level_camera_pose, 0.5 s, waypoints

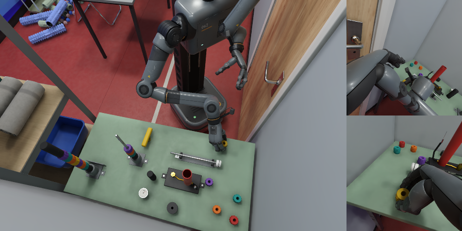R 178 1024 349, 43 89 -14, -31 0 -95, 31, tips 17 22 124, 26 69 124, 6 70 125, -13 40 65. L 191 787 576, -61 50 -62, -70 3 71, 96, tips 17 13 122, 29 -106 124, 6 -107 125, -18 -107 121. Base. Camera 1051, -7 89 45, 100 8 0
R545756337543589486469500405031t500500500i500500500m500500500r500500500 L548697394439550438430503571096t500500500i500500500m500500500r500500500 B500500500

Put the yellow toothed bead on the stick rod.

R539745335543589486468500405016t501512498i499493499m500493498r500500494
